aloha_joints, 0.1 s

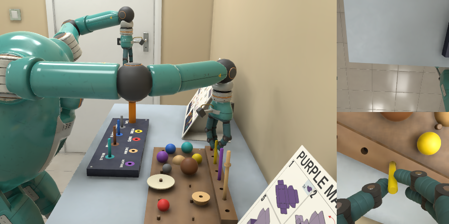R joints 109 36 -75 53 92 -89 -79, 641 -103 86, 0 0 -100, -49 87 0, 9, tips 0 -10 146, 12 9 147, -12 22 147. L joints 133 132 -93 126 -72 104 -67, 283 460 216, 0 0 -100, 0 -100 0, 126, tips 0 75 145, 12 -74 147, -12 -74 147. Torso joints 419. Base. Camera 482 -1042 508, 0 95 -32, 100 1 3
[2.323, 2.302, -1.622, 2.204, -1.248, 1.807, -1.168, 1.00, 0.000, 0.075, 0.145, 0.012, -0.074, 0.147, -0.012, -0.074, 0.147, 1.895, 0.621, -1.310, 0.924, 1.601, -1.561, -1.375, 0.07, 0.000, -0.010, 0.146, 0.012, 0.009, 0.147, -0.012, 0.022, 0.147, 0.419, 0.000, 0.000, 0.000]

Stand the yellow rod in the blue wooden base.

[2.323, 2.303, -1.622, 2.204, -1.248, 1.808, -1.168, 1.00, 0.000, 0.075, 0.145, 0.012, -0.074, 0.147, -0.012, -0.074, 0.147, 1.903, 0.623, -1.305, 0.924, 1.603, -1.571, -1.375, 0.00, 0.000, -0.002, 0.142, 0.012, 0.001, 0.143, -0.012, 0.022, 0.147, 0.419, 0.000, 0.000, 0.000]
